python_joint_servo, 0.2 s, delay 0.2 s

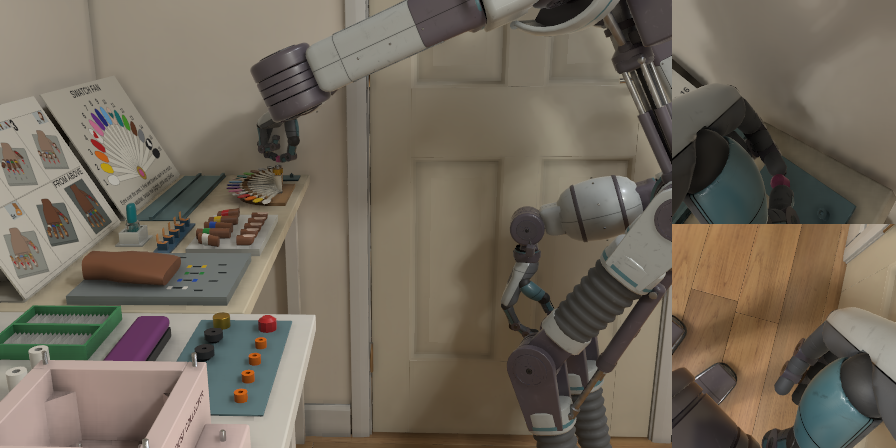R joints -9 13 -16 109 3 -75 8, 166 -155 446, -62 -13 -77, 75 17 -63, 37, tips 21 29 153, 30 87 155, 6 87 154. L joints 88 32 -79 96 31 -72 70, 805 45 826, 3 1 -100, -100 -2 -3, 2, tips 24 -41 133, 27 -73 135, 9 -55 83. Torso joints 461. Base. Camera -383 1488 1204, 55 -79 -28, -82 -57 -2
right.servo_j([-0.151, 0.230, -0.286, 1.897, 0.045, -1.309, 0.135])
right.gripper.move(0.037)
right.move_thumb(0.021, 0.029, 0.153)
right.move_index(0.030, 0.087, 0.155)
right.move_middle(0.006, 0.087, 0.154)
left.servo_j([1.531, 0.560, -1.387, 1.671, 0.534, -1.260, 1.215])
left.gripper.move(0.002)
left.move_thumb(0.024, -0.041, 0.133)
left.move_index(0.027, -0.073, 0.135)
left.move_middle(0.009, -0.055, 0.083)
torso.move(0.461)
base.move(0.000, 0.000, 0.000)

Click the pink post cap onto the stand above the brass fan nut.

right.servo_j([-0.150, 0.230, -0.286, 1.898, 0.044, -1.310, 0.135])
right.move_thumb(0.022, 0.029, 0.153)
right.move_index(0.030, 0.087, 0.154)
left.servo_j([1.557, 0.724, -1.356, 1.871, 0.596, -1.309, 1.203])
left.gripper.move(0.000)
left.move_thumb(0.025, -0.046, 0.131)
left.move_index(0.028, -0.069, 0.133)
left.move_middle(0.009, -0.056, 0.081)
